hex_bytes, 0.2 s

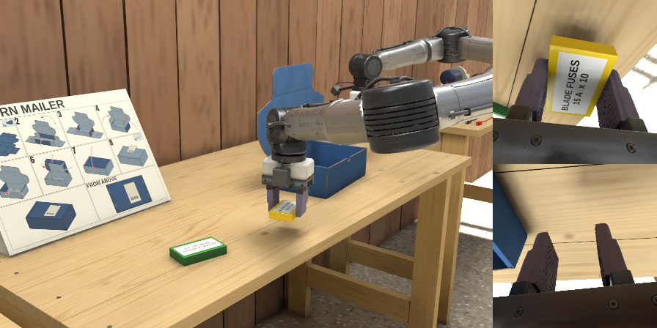R 347 327 1638, 0 100 0, 55 0 83, 40. L 85 391 1088, 0 100 0, 91 0 -41, 49. Camera 451, 0 26 96, 100 0 0

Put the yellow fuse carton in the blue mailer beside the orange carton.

80080080080080080092CA277B07538047FE5D2817
